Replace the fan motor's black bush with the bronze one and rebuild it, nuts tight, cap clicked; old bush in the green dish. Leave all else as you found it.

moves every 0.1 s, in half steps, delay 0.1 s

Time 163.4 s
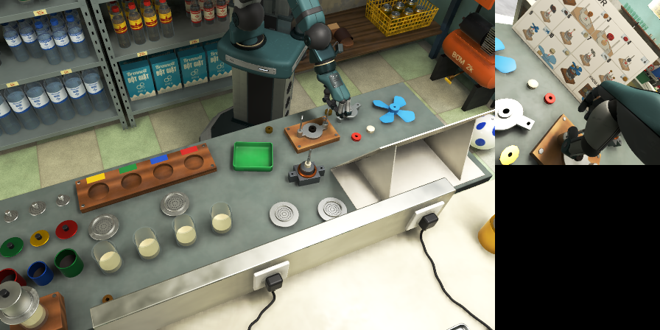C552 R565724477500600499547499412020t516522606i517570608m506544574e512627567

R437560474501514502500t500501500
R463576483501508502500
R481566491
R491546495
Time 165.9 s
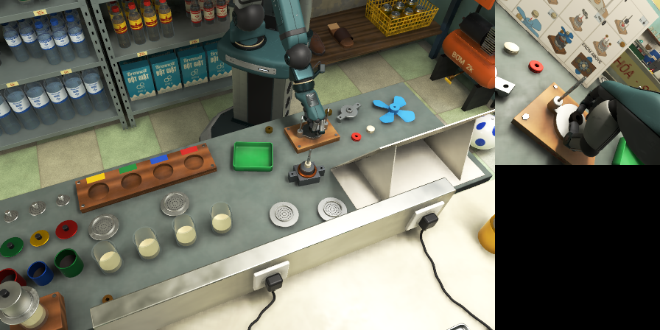C552 R551738472500600500537500407009t518529606i518564608m507544566e512629560

R480404489500506500500m500501498
R457416481500510500500
R432448467500516500500
R413480458500522500500
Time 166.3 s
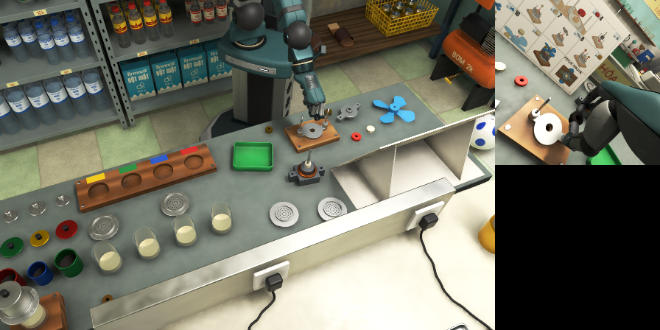C552 R547719470500600500533500406010t518529606i518564608m507544563e508626570

R405508453500524500500
R400522452500522500500
R401534454501522502500
R404544455500520500500
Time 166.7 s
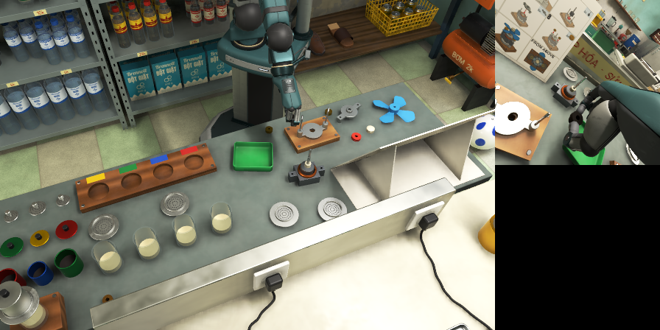C552 R531718462500600500520500402010t518529606i518564608m507545563e506627566

R406552456498520501500
R412556460498518501500
R428560467498514501500
R447556476500510500500
